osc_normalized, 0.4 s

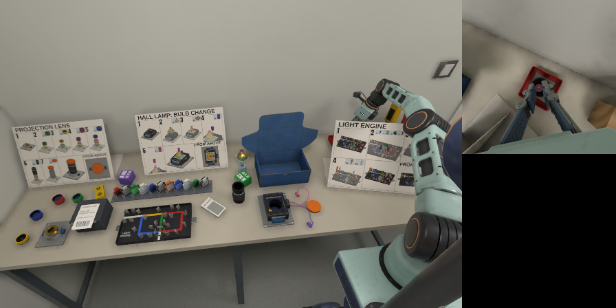R 759 -184 101, 27 25 -93, 65 -76 -1, 17. Base. Camera -199 459 896, 73 -3 -68, -9 -99 -5

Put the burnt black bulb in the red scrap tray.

[-0.027, 0.006, -0.185, -0.009, -0.008, -0.013, 1.00, 0.000, 0.000, 0.000]
